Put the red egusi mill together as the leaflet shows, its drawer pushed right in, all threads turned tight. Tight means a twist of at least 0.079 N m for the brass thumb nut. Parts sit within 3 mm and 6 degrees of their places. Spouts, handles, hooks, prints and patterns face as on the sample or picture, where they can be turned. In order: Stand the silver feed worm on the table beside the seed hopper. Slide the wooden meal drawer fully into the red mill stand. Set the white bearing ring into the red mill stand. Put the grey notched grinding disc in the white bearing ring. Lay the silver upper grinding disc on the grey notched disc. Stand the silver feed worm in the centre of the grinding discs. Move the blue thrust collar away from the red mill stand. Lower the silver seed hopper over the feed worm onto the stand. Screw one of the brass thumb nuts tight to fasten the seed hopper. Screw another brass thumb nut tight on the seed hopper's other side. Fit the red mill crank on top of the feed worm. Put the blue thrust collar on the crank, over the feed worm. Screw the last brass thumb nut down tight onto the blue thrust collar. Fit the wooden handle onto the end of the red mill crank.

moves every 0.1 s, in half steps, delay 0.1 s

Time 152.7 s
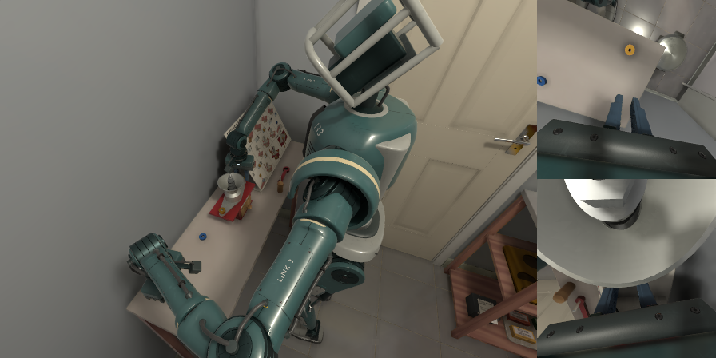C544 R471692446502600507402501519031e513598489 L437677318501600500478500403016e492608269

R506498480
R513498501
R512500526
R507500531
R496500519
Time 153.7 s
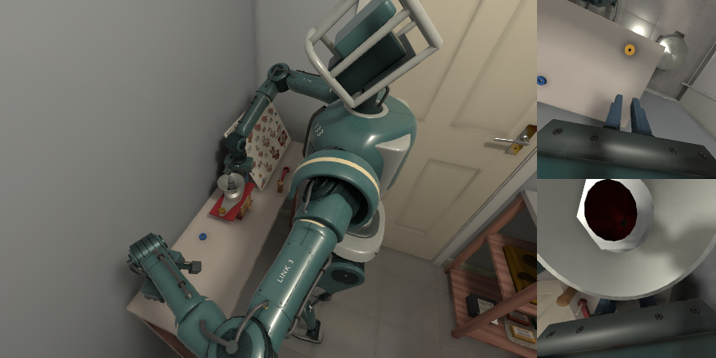C544 R471692443502600507402500519030e512597487 L437677318501600500478500403016e492608269

R512500526
R507500531
R496500519
R487500497
R486500475e482500478
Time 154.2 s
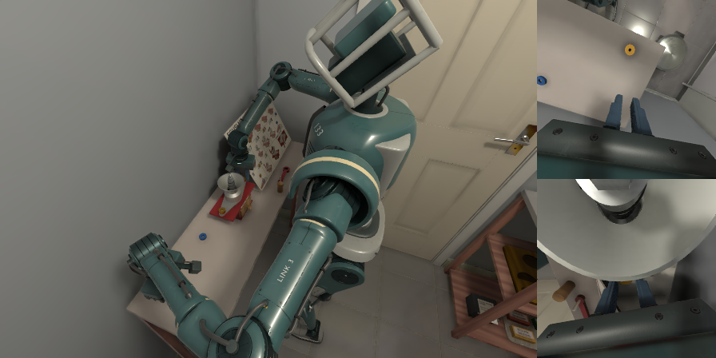C544 R472692448501600507402500519030e514597490 L437677318501600500478500403016e492608269

R495500470e485496479
R506498482
R513498503
R512500526
R507500529
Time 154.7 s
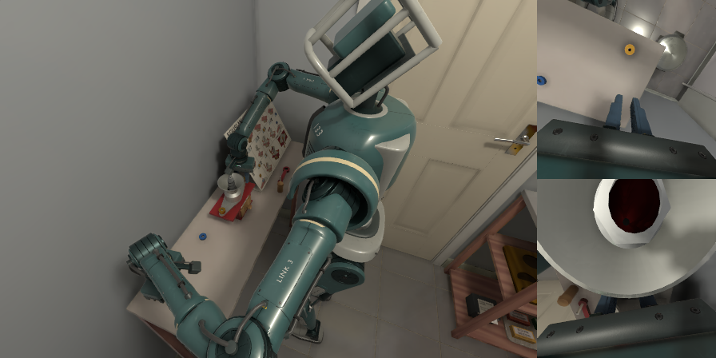C544 R472692444501600507402500519031e512597487 L437677318501600500478500403016e492608269

R496500519
R487500499
R488502474
R494500468
R506500480
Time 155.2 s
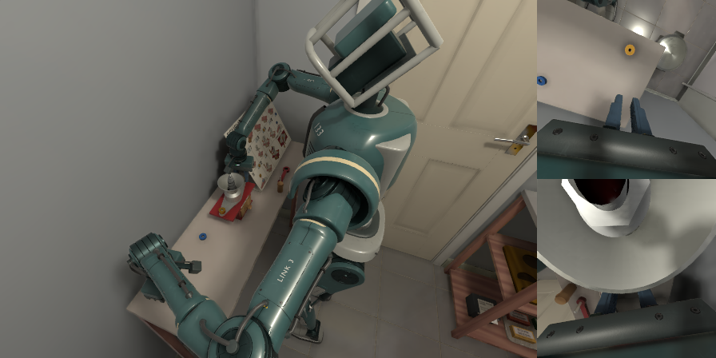C544 R471692444502600507402501519030e512597488 L437677318501600500478500403016e492608269

R513500503
R512500526e515490519
R507502531e512492516
R496500519
R487500499
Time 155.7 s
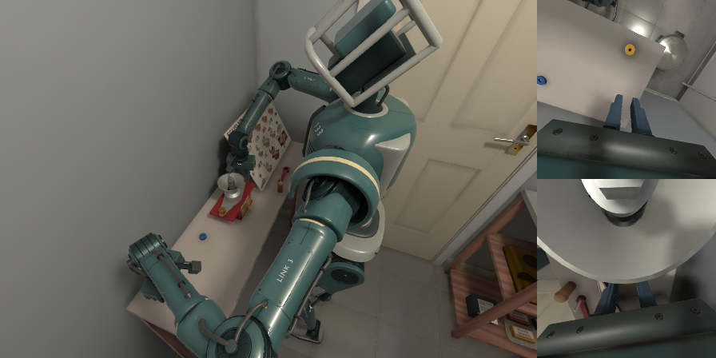C544 R472692447501600507402500519030e514596489 L437677318501600500478500403016e492608269

R486500475
R494500468
R506500480
R513500503
R513500528
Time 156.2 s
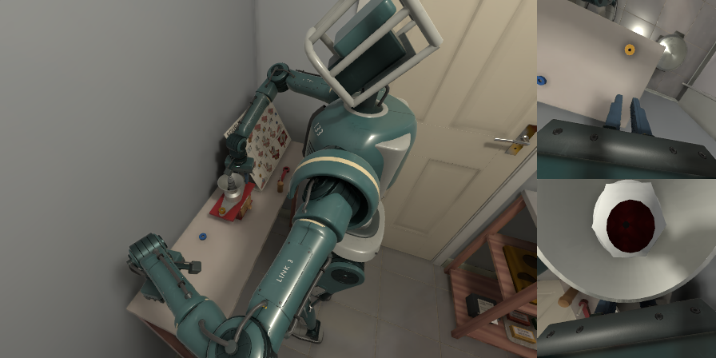C544 R472692443501600507402500519030e512597486 L437677318501600500478500403016e492608269

R507500531
R496500519
R489500497
R488500474
R495500470e485498479
